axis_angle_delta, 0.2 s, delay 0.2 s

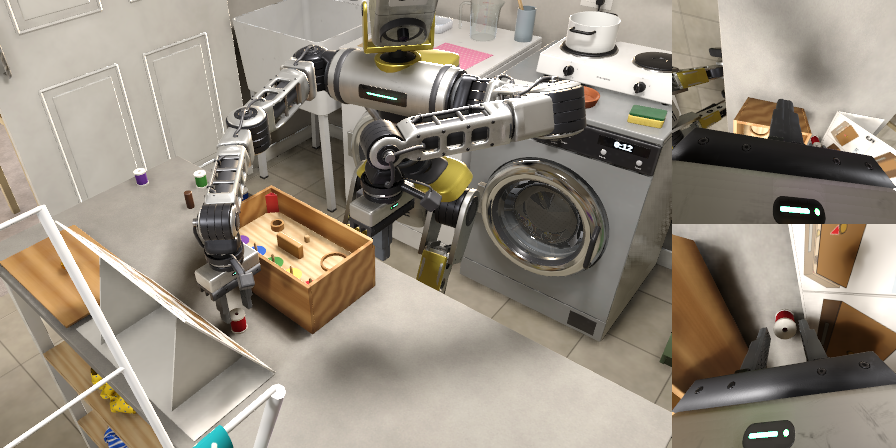R 600 -53 52, 0 0 -100, 98 -20 0, 41. L 473 197 202, 0 0 -100, 98 -20 0, 0. Base. Camera 1171 576 852, -67 -45 -59, -53 85 -5

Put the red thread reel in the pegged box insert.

right position: 0.1 0.0 -2.6
left position: 0.0 0.0 0.0
base: 0.0 0.0 0.0
